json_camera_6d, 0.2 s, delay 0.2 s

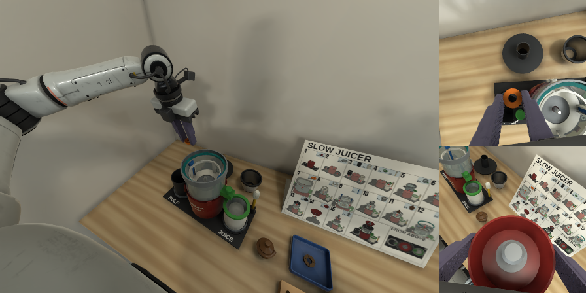R 348 143 102, -12 29 95, 98 -14 17, 123. L -113 -25 536, 11 62 78, 88 30 -36, 31. Base. Camera 584, 0 -78 -62
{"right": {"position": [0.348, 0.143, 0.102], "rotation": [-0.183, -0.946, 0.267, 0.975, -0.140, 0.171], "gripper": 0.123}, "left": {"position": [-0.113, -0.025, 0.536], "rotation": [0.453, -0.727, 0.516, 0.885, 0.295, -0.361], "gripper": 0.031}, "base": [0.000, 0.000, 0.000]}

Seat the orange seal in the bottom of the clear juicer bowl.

{"right": {"position": [0.347, 0.143, 0.102], "rotation": [-0.183, -0.946, 0.266, 0.975, -0.140, 0.171], "gripper": 0.113}, "left": {"position": [-0.066, 0.024, 0.476], "rotation": [0.455, -0.722, 0.521, 0.883, 0.294, -0.365], "gripper": 0.025}, "base": [0.000, 0.000, 0.000]}
